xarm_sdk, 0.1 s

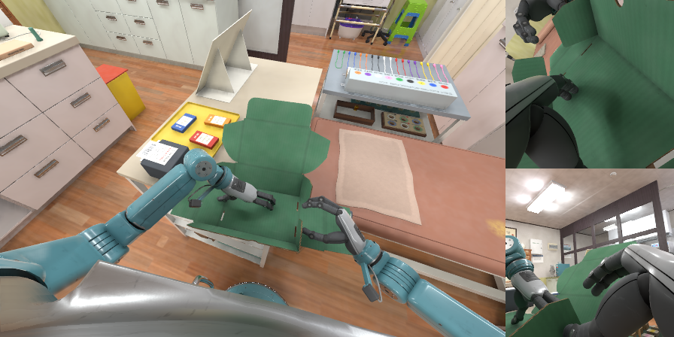R 354 -89 77, 14 92 -37, 78 13 61, 52, tips 15 14 124, 21 80 126, 5 80 126. L 396 91 -4, 8 -2 -100, -4 100 -2, 96, tips 15 37 105, 21 -129 107, 4 -131 108. Base. Head 12 54. Camera 146 15 553, 57 12 -81, 21 -98 0
right.set_servo_cartesian([354.3, -88.9, 76.6, 121.5, -44.6, 148.1])
right.set_gripper_position(456)
right.move_thumb(15.5, 13.8, 124.0)
right.move_index(21.2, 80.3, 125.7)
right.move_middle(4.6, 80.4, 125.7)
left.set_servo_cartesian([395.9, 90.5, -3.5, -178.7, 4.7, -177.3])
left.set_gripper_position(850)
left.move_thumb(14.9, 37.3, 104.6)
left.move_index(21.0, -129.5, 107.0)
left.move_middle(4.1, -130.6, 108.1)
base.move(0.0, 0.0, 0.0)
head.move(11.9, 54.1)

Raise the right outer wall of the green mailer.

right.set_servo_cartesian([341.4, -137.2, 70.8, 113.5, -42.7, 151.3])
right.set_gripper_position(460)
right.move_thumb(15.7, 13.8, 124.3)
left.set_servo_cartesian([393.9, 94.0, -12.7, -180.4, 4.0, -177.7])
left.move_thumb(15.1, 35.3, 105.6)
left.move_index(21.1, -130.0, 107.4)
left.move_middle(6.1, -117.9, 114.1)
base.move(0.0, 0.2, 0.0)
